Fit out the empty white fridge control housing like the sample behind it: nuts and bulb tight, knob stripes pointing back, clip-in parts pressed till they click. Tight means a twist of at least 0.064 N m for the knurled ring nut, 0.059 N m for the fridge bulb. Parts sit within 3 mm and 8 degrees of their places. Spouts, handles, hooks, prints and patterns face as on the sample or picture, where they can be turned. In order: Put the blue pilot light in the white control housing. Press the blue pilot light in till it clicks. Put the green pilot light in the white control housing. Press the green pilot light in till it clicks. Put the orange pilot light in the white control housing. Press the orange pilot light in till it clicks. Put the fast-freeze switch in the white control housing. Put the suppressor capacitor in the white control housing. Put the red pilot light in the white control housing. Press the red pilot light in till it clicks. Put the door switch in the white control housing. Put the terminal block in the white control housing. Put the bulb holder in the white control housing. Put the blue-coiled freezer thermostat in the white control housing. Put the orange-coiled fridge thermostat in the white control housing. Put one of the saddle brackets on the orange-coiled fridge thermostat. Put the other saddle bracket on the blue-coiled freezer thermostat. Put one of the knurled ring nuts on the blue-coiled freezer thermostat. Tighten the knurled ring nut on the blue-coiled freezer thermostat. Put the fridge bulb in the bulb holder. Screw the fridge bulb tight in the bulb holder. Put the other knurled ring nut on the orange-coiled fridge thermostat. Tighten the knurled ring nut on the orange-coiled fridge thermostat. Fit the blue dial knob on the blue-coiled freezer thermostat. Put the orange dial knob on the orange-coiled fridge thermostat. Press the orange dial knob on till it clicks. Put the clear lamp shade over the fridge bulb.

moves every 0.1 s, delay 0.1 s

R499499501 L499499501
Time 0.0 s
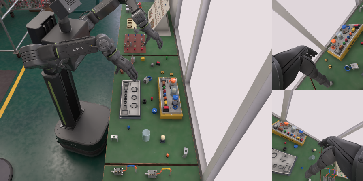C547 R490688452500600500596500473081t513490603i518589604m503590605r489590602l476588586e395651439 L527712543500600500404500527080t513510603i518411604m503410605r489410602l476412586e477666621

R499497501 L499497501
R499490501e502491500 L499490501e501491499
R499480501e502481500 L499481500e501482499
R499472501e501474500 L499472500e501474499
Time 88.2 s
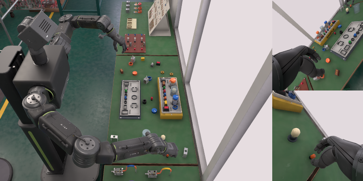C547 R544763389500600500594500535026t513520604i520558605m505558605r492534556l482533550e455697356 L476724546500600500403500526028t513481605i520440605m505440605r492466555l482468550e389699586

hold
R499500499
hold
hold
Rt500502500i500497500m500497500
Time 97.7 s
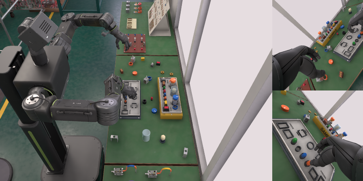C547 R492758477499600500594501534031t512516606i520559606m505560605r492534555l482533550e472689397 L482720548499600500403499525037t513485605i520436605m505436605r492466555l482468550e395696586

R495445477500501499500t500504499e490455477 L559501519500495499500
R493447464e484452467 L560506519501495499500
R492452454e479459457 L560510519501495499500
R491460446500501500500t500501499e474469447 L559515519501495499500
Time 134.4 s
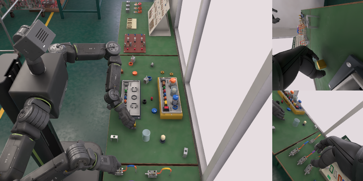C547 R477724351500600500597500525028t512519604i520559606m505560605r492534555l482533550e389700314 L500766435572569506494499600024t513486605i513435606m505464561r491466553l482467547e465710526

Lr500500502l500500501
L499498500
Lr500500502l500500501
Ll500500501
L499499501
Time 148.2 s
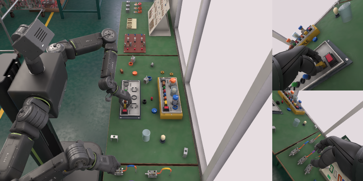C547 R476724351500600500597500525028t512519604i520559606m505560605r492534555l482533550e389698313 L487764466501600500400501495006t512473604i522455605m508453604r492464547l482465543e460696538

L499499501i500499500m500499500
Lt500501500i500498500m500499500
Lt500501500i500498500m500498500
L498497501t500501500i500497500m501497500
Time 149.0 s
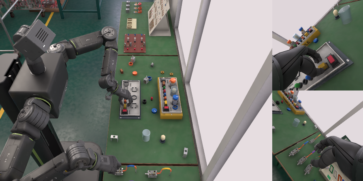C547 R477724351500600500597500525028t512519604i520559606m505560605r492534555l482533550e389699313 L488760467500600500400500498023t513480604i522445605m509444604r492465549l482466544e460691538

L546479521500530500500m498500501r500500502e478479525
L552486524500535500500l500500501
L554492525499537500500r500500502l500500501
L555497525499537499500
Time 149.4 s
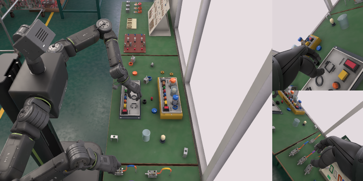C547 R477724351500600500597500525028t512519604i520559606m505560605r492534555l482533550e389699313 L502752473498600501405498531026t513480604i520442605m506442605r492466552l482467547e453684547

L554500524498533498500r500501503l501500502
L550504522499528498500
L538510516499521498500r500500501
L524514511499515498500l500500501
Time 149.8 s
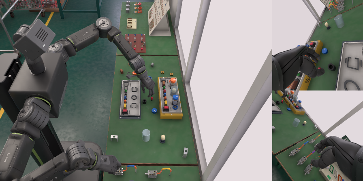C547 R477724351500600500597500525028t512519604i520559606m505560605r492534555l482533550e389699314 L521752481498600501426498567026t513480604i520442605m506442605r492466555l482467549e454683546

L511511505
L503505503500504499500
L499501501r500500501
hold
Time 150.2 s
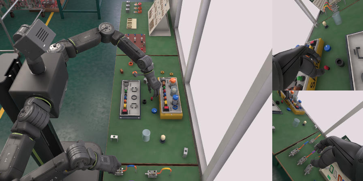C547 R477724351500600500597500525028t512519604i520559606m505560605r492534555l482533550e389699314 L527756484500600500435500576026t513480604i520442605m506442605r492466555l482467550e456689544

hold
L498507500
L497513500
L497519500
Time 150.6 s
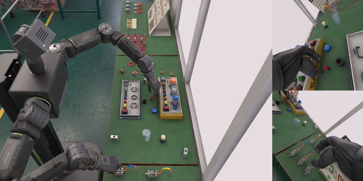C547 R477724351500600500597500525028t512519604i520559606m505560605r492534555l482533550e389699314 L527757484500600500436500577026t513480604i520442605m506442605r492466556l482467550e456690544

L498520500e505507495
L499517500e505506494
L499512500e503504496
Le502504498
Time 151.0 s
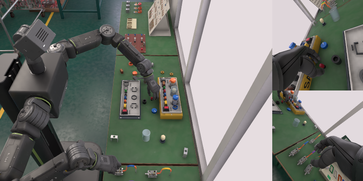C547 R477724351500600500597500525028t512519604i520559606m505560605r492534555l482533550e389699314 L527764484500600500436500577026t513480604i520442605m506442605r492466556l482467550e457692542

hold
L499500501
hold
hold
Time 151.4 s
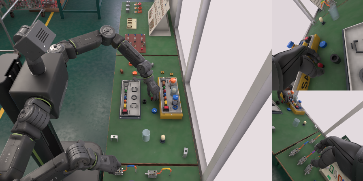C547 R477724351500600500597500525028t512519604i520559606m505560605r492534555l482533550e389699313 L527765484500600500436500577026t513480604i520442605m506442605r492466556l482467550e457693542

Lt500495500i500504500m500506500
hold
Li500504500m500506500
Lt500496500i500505500m500506500
Lt500497500m500506500
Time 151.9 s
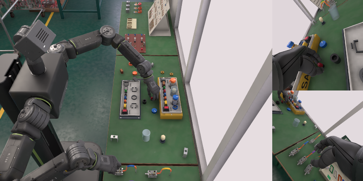C547 R477724351500600500597500525028t512519604i520559606m505560605r492534555l482533550e389699313 L527765484500600500436500577017t513476604i520445605m506447606r492466556l482467550e457693542

Lt500496500i500505500m500506499
Lt500496500i500505500m500506499
Lt500498500i500505500m500504500
Lt500501500i500505500m499500500
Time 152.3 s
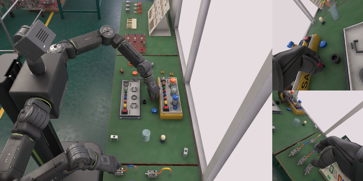C547 R477724351500600500597500525028t512519604i520559606m505560605r492534555l482533550e389699313 L527765484500600500436500577008t513473605i520451605m506453605r492466556l482467550e457693542

Li500505500
Lt500495499i499501500m500503499
Lt501489497i499502499m500506498r500500498l500500499
Ll500500498
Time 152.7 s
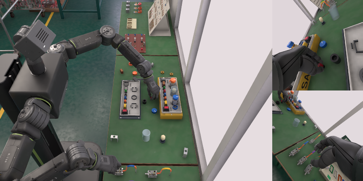C547 R477724351500600500597500525028t512519604i520559606m505560605r492534555l482533550e389699313 L527765484500600500436500577007t513474605i521455606m505454606r492466556l482467550e457693542

Lt501489497i499504498r500500497l501500498
L499498500m499506497l501500498
L499494500r500500498l501500498
L499488500r500500498l500500498
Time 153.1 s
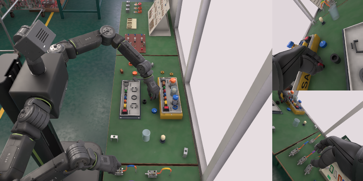C547 R477724351500600500597500525028t512519604i520559606m505560605r492534555l482533550e389699314 L527765484500600500436500577005t513472604i520454606m505455606r492466553l483467548e457693542

L499481501r500500498l500500498
L499481501
L498487500i498506497m500504498r500500498l500500498
hold
